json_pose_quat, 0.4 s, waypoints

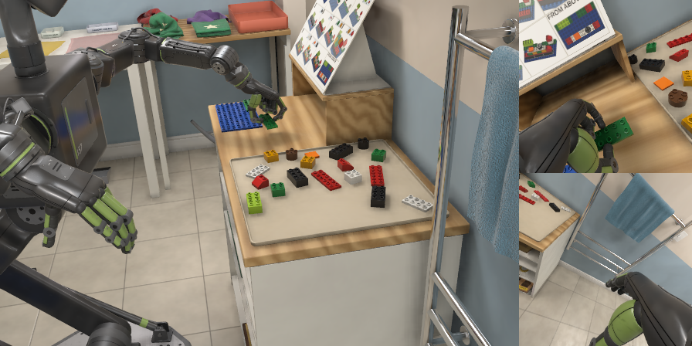R 240 -440 243, 0 0 -100, 100 0 0, 96, tips 15 -12 123, 21 106 124, 4 106 125, -13 107 122, -28 104 102. L 487 406 48, 4 -17 -98, -96 -30 1, 16, tips 17 -25 107, 18 -67 108, 7 -45 62, -10 -42 56, -22 -42 51. Base. Camera 521 -1093 679, -4 88 -47, 100 1 -6
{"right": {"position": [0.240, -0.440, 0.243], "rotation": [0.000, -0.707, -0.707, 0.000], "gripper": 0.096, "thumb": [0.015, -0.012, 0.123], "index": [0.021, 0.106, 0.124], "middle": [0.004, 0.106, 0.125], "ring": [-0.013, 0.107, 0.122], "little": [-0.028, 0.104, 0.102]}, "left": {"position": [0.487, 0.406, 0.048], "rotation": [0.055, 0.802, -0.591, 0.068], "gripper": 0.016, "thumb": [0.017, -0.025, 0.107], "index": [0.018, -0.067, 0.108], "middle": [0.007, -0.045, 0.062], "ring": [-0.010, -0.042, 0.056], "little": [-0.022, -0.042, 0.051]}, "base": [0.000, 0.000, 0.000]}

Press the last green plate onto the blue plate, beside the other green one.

{"right": {"rotation": [0.000, -0.707, -0.707, 0.001]}, "left": {"position": [0.456, 0.496, 0.044], "rotation": [0.061, 0.772, -0.628, 0.072], "gripper": 0.001, "thumb": [0.017, -0.028, 0.105], "index": [0.018, -0.062, 0.106], "little": [-0.021, -0.042, 0.051]}}
